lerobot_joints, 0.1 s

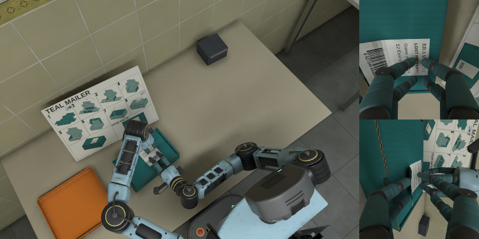R joints 41 -11 -82 94 -28 -96 75, 451 153 118, 92 5 -38, 38 3 93, 34, tips 18 -21 131, 19 29 131, -19 29 132, -19 -26 131. L joints 87 36 -89 85 89 -82 -128, 545 144 100, 6 -10 -99, 100 7 5, 9, tips 18 11 131, 19 -13 133, -19 -10 131, -19 11 131. Torso joints 628. Base. Camera 110 271 1331, 33 -23 -92, -58 -81 -1
{"right_j1.pos": 40.5, "right_j2.pos": -10.6, "right_j3.pos": -82.1, "right_j4.pos": 94.0, "right_j5.pos": -28.2, "right_j6.pos": -96.1, "right_j7.pos": 74.7, "right_grip.pos": 30, "right_thumb_x.pos": 18.1, "right_thumb_y.pos": -20.8, "right_thumb_z.pos": 130.9, "right_index_x.pos": 18.6, "right_index_y.pos": 29.0, "right_index_z.pos": 130.9, "right_middle_x.pos": -18.6, "right_middle_y.pos": 29.2, "right_middle_z.pos": 131.7, "right_ring_x.pos": -18.6, "right_ring_y.pos": -26.1, "right_ring_z.pos": 131.3, "left_j1.pos": 87.4, "left_j2.pos": 36.1, "left_j3.pos": -89.2, "left_j4.pos": 84.6, "left_j5.pos": 89.4, "left_j6.pos": -82.4, "left_j7.pos": -127.7, "left_grip.pos": 8, "left_thumb_x.pos": 18.4, "left_thumb_y.pos": 11.5, "left_thumb_z.pos": 131.2, "left_index_x.pos": 18.6, "left_index_y.pos": -13.3, "left_index_z.pos": 132.9, "left_middle_x.pos": -18.6, "left_middle_y.pos": -10.4, "left_middle_z.pos": 131.1, "left_ring_x.pos": -18.6, "left_ring_y.pos": 10.7, "left_ring_z.pos": 131.2, "t1.pos": 628.0, "forward.pos": 0.0, "left.pos": 0.0, "turn_left.pos": 0.0}

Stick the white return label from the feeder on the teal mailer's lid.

{"right_j1.pos": 40.5, "right_j2.pos": -10.6, "right_j3.pos": -82.0, "right_j4.pos": 93.7, "right_j5.pos": -28.1, "right_j6.pos": -95.9, "right_j7.pos": 74.8, "right_grip.pos": 32, "right_thumb_x.pos": 18.1, "right_thumb_y.pos": -21.5, "right_thumb_z.pos": 131.1, "right_index_x.pos": 18.6, "right_index_y.pos": 29.1, "right_index_z.pos": 130.9, "right_middle_x.pos": -18.6, "right_middle_y.pos": 29.5, "right_middle_z.pos": 131.6, "right_ring_x.pos": -18.6, "right_ring_y.pos": -26.0, "right_ring_z.pos": 131.4, "left_j1.pos": 86.5, "left_j2.pos": 36.1, "left_j3.pos": -89.4, "left_j4.pos": 84.3, "left_j5.pos": 89.0, "left_j6.pos": -81.3, "left_j7.pos": -128.0, "left_grip.pos": 12, "left_thumb_x.pos": 18.7, "left_thumb_y.pos": 11.8, "left_thumb_z.pos": 131.4, "left_index_x.pos": 18.6, "left_index_y.pos": -18.3, "left_index_z.pos": 134.9, "left_middle_x.pos": -18.6, "left_middle_y.pos": -10.8, "left_middle_z.pos": 131.2, "left_ring_x.pos": -18.6, "left_ring_y.pos": 11.1, "left_ring_z.pos": 131.4, "t1.pos": 627.8, "forward.pos": 0.1, "left.pos": 0.1, "turn_left.pos": 0.0}
